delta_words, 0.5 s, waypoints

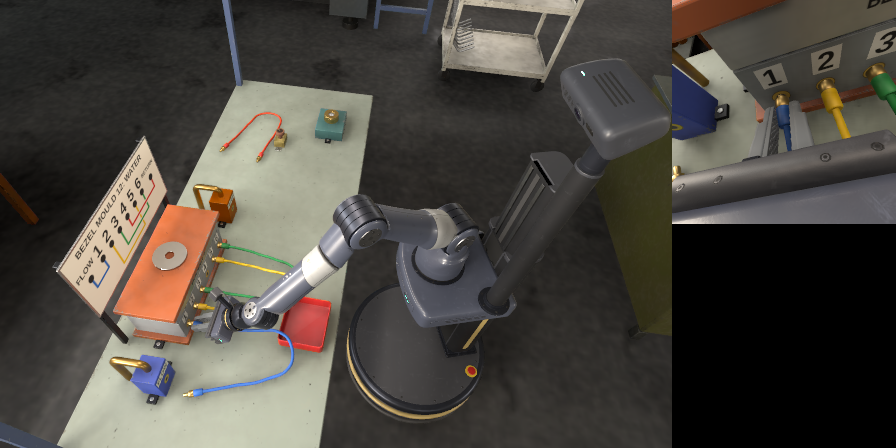R -327 1074 482, -82 56 12, 15 0 99, 15. Base. Camera 1975, 3 79 61, 100 -4 0

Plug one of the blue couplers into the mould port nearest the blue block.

R left 19 up 3 away 3 tipleft 1 close 15 B500500500
